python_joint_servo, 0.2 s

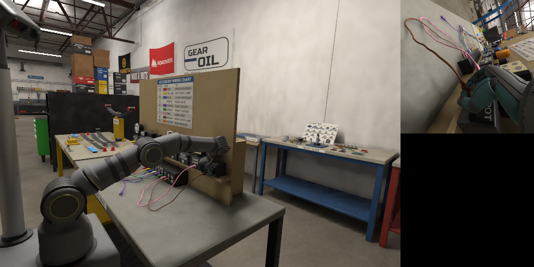R joints 8 58 5 39 42 77 -113, 644 70 1036, 30 11 -95, -8 99 10, 3, tips 16 28 90, 15 48 91, 6 38 53. Torso joints 582. Base. Camera -11 -659 1383, 63 76 -15, 77 -64 4
arm.servo_j([0.134, 1.014, 0.082, 0.687, 0.736, 1.342, -1.974])
arm.gripper.move(0.003)
arm.move_thumb(0.016, 0.028, 0.090)
arm.move_index(0.015, 0.048, 0.091)
arm.move_middle(0.006, 0.038, 0.053)
torso.move(0.582)
base.move(0.000, 0.000, 0.000)

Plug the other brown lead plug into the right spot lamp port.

arm.servo_j([0.127, 1.094, 0.077, 0.540, 0.729, 1.390, -1.930])
arm.gripper.move(0.000)
arm.move_thumb(0.017, 0.046, 0.080)
arm.move_index(0.019, 0.031, 0.080)
arm.move_middle(0.006, 0.038, 0.052)
